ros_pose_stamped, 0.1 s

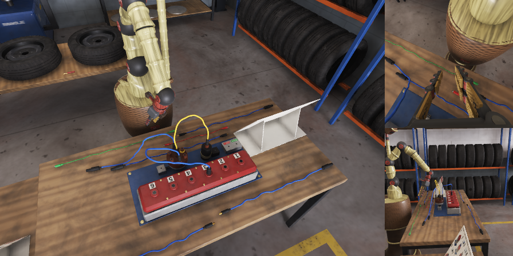R 333 -46 184, -43 -21 -88, -42 91 -1, 36. Base. Camera 1163 -217 1059, -59 30 -75, 44 90 1
pose: {position: {x: 0.3335, y: -0.0460, z: 0.1844}, orientation: {x: 0.205, y: -0.947, z: 0.056, w: 0.241}}
gripper: {position: 0.0356}
base: {forward: 0.0000, left: 0.0000, turn_left: 0.000}

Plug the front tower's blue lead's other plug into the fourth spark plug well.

pose: {position: {x: 0.3339, y: -0.0438, z: 0.1844}, orientation: {x: 0.205, y: -0.947, z: 0.057, w: 0.242}}
base: {forward: -0.0005, left: -0.0071, turn_left: 0.000}
